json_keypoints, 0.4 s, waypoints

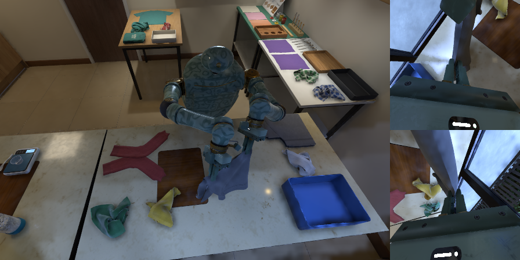R 729 -154 310, 49 -25 -84, 83 42 36, 6. L 640 21 315, 48 -25 -84, -84 -41 -36, 7. Base. Camera 994 -267 981, -60 10 -79, 18 98 -1
{"right": {"points": [669.8, -124.3, 410.2, 717.6, -159.7, 305.1, 739.5, -148.6, 314.7]}, "left": {"points": [582.4, 50.7, 415.7, 628.6, 15.1, 309.9, 651.1, 26.0, 319.5]}, "base": [0.0, 0.0, 0.000]}

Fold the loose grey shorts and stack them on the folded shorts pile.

{"right": {"points": [664.1, -118.4, 410.3, 713.0, -160.6, 308.4, 734.7, -154.3, 319.3]}, "left": {"points": [611.1, 67.4, 415.3, 658.9, 26.0, 312.5, 681.3, 32.1, 323.7]}, "base": [0.1, 0.0, 0.000]}
